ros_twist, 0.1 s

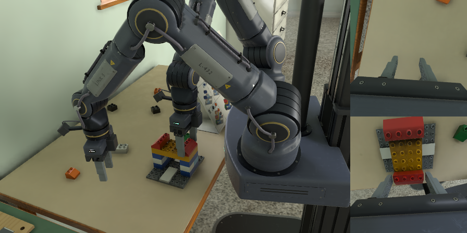R 286 85 101, 0 0 -100, -29 -96 0, 73. L 503 199 80, 0 0 -100, 9 -100 0, 47. Base. Camera 141 846 639, 20 -85 -49, -98 -18 -7

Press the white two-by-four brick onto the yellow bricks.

right_twist: {linear: {x: -0.001, y: -0.005, z: 0.090}, angular: {x: 0.00, y: 0.00, z: 0.00}}
right_gripper: {position: 0.073}
left_twist: {linear: {x: 0.017, y: -0.065, z: 0.040}, angular: {x: 0.00, y: 0.00, z: 0.00}}
left_gripper: {position: 0.047}
cmd_vel: {linear: {x: 0.000, y: 0.000}, angular: {z: 0.00}}
